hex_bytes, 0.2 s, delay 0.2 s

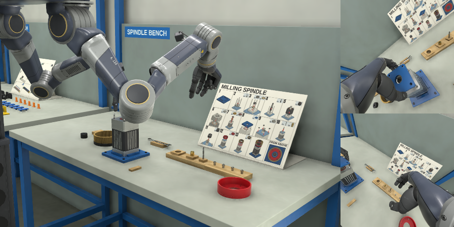R 90 231 1333, -30 94 17, 49 0 87, 49, tips 15 15 124, 24 79 125, 6 79 125, -10 40 66, -21 40 60. L -178 328 1562, 0 100 0, -70 0 -72, 75, tips 15 -4 124, 23 -94 126, 6 -94 125, -10 -42 56, -22 -41 51. Base. Camera 1382, 0 22 98, 100 -1 0

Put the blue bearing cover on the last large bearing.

8008008008008008007D980080080080080080080080080080080080080080080080780482E8008008005F7800800800800800800800800800800800800800800800800800800
